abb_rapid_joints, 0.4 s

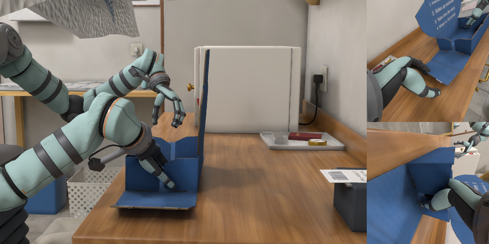R joints 34 15 -8 101 70 -91 -48, 561 -106 18, 60 -1 -80, 2 100 0, 0, tips 12 34 104, 17 44 105, 5 43 105. L joints 31 40 8 99 105 -111 35, 507 286 75, -16 -33 -93, -90 44 0, 50, tips 13 -9 104, 18 -71 105, 3 -71 105. Torso joints 233. Base. Camera 645 -1000 298, -7 98 -17, 100 7 0
T_ROB_R: MoveAbsJ [34.4,15.2,-8.2,100.7,70.3,-91.0,-47.5], vmax, fine, tool0;
T_ROB_R: g_MoveTo 0.0;
T_ROB_R: Set_thumb [12.2,34.2,104.0];
T_ROB_R: Set_index [17.3,43.9,104.6];
T_ROB_R: Set_middle [5.0,43.2,104.7];
T_ROB_L: MoveAbsJ [31.4,39.9,8.1,99.4,104.7,-110.5,35.4], vmax, fine, tool0;
T_ROB_L: g_MoveTo 49.8;
T_ROB_L: Set_thumb [12.5,-8.6,104.4];
T_ROB_L: Set_index [17.6,-70.8,105.2];
T_ROB_L: Set_middle [3.4,-71.1,105.3];
Set_torso [232.7];
Set_base [0.0,0.0,0.0];

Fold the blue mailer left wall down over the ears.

T_ROB_R: MoveAbsJ [33.8,15.0,-8.2,100.3,69.9,-90.1,-48.8], vmax, fine, tool0;
T_ROB_R: Set_thumb [19.8,65.2,86.0];
T_ROB_R: Set_index [16.5,25.6,94.0];
T_ROB_R: Set_middle [4.5,30.5,97.7];
T_ROB_L: MoveAbsJ [28.1,36.4,11.6,90.4,107.3,-106.3,29.6], vmax, fine, tool0;
T_ROB_L: g_MoveTo 49.9;
T_ROB_L: Set_thumb [12.6,-8.4,104.4];
T_ROB_L: Set_index [17.6,-70.6,105.2];
T_ROB_L: Set_middle [3.3,-70.9,105.3];
Set_base [-0.1,0.1,0.0];
